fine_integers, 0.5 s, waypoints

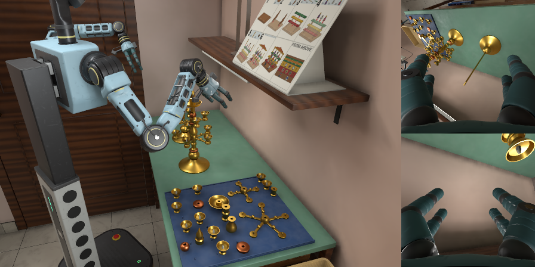R 499 -374 363, 68 -8 -73, 12 99 1, 72, tips 19 -44 131, 19 44 131, -19 44 131, -19 -44 131. L 460 200 421, -2 -59 -81, 56 66 -50, 112, tips 19 66 131, 19 -66 131, -19 -66 131, -19 66 131. Base. Camera -369 -1130 782, 63 63 -45, 71 -71 -1
49891,-37414,36287,1482,23875,-458,7197,1890,-4394,13094,1857,4423,13097,-1857,4373,13092,-1857,-4389,13090,46009,19972,42062,8357,27103,-8940,11170,1859,6611,13104,1857,-6609,13103,-1857,-6609,13104,-1857,6614,13101,0,0,0

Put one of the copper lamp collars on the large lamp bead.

35311,-45364,22405,1129,23549,-465,7153,1890,-4375,13094,1857,4472,13118,-1857,4372,13095,-1857,-4350,13083,46002,19981,42050,8357,27111,-8921,11170,1859,6611,13104,1857,-6609,13103,-1857,-6609,13104,-1857,6614,13101,-6,-8,-1
